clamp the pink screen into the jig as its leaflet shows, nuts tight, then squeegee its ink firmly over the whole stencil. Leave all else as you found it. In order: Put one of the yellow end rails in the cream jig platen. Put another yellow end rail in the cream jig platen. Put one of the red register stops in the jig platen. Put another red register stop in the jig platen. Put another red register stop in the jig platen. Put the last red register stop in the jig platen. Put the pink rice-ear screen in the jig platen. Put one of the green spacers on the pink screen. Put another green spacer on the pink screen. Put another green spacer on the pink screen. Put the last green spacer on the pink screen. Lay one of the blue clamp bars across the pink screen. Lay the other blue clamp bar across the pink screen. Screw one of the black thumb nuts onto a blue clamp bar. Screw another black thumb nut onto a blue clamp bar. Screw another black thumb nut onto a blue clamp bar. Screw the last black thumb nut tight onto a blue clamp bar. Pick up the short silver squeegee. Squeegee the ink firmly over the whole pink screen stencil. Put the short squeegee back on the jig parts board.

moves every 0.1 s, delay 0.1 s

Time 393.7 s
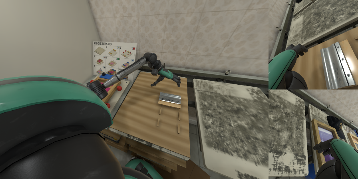C544 R629583228507600502574494567096t515488623i521606624m504606625r487607622l472604602e577590153 L541602359500600500400500509096t515536607i521371607m504370608r488369605l470377586e451574326 E545538

L502509501
L502509500
L502509500
hold
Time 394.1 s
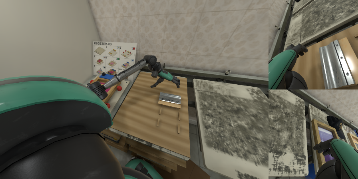C544 R629583228507600502574494567096t515488623i521606624m504606625r487607622l472604602e577590153 L541605359500600500400500509096t515536607i521371607m504370608r488369605l470377586e450574326 E545538

hold
hold
L502492501t501497502i500502502m500502502r500503502l501500500
L502482501t501496503m500501501
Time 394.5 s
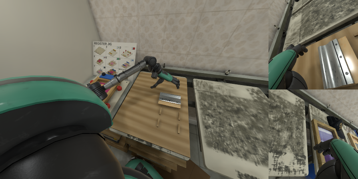C544 R629583228507600502574494567096t515488623i521606624m504606625r487607622l472604602e577590153 L541606359500600500400500509096t515536607i521371607m504370608r488369605l470377586e450575325 E545538

L503475500t500498502m500501502r500502502
L505475498500501500500t500496503i500503502m500502501l500500499
L511477494500505500500t500490506i500507504m500504502
L518481488500509500500t500501499i500500499m500501500
